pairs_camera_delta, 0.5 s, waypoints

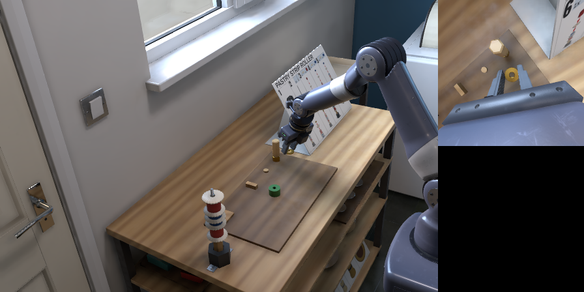R 244 8 1656, -14 62 77, 82 -37 44, 30. Base. Camera 984, -9 -85 -53

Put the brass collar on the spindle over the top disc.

position x=-96 y=+14 z=-166 rotation rx=-1.5 ry=-15.2 rz=-9.6 grip=-30 | base forward=+0 left=+0 turn_left=+0.0
